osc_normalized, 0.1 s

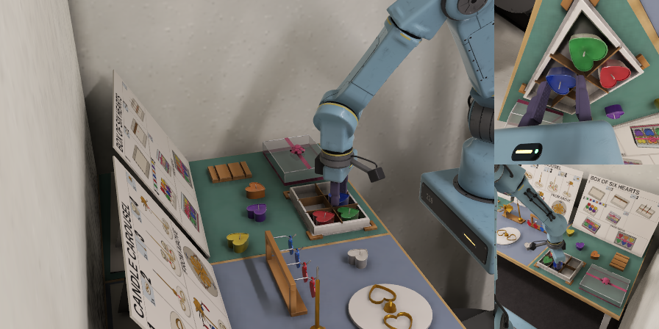R 452 37 41, 0 0 -100, 63 78 0, 41. Camera 878 1160 745, -18 -87 -46, -97 23 -4

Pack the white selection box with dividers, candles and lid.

[-0.002, 0.004, -0.007, 0.000, 0.000, 0.000, -0.55]
